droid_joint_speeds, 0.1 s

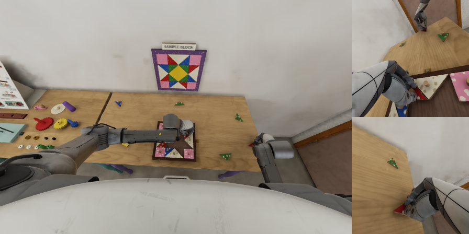R joints -19 24 3 111 4 -61 36, 405 -506 825, 0 0 -100, 86 -51 0, 4, tips 17 41 134, 26 60 135, 7 61 135, -11 44 68. L joints 35 26 -79 104 22 -50 29, 464 -64 831, 0 0 -100, -46 89 0, 11, tips 16 -35 135, 26 -61 136, 7 -64 135, -11 -45 64. Torso joints 872. Base. Head 2 57. Camera 123 1 1558, 54 2 -84, 4 -100 0

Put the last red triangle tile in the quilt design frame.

[-0.01, 0.01, 0.01, 0.06, 0.01, -0.05, 0.00, 1.00, -0.007, -0.011, 0.002, 0.000, 0.000, 0.000, 0.000, 0.000, 0.000, 0.000, 0.000, 0.000, 0.03, 0.03, 0.02, 0.10, 0.03, -0.08, 0.02, 0.74, -0.002, 0.012, 0.003, 0.000, -0.024, 0.000, 0.000, -0.021, 0.000, 0.000, 0.002, 0.014, 0.001, 0.000, 0.000, 0.00, 0.00, 0.00]
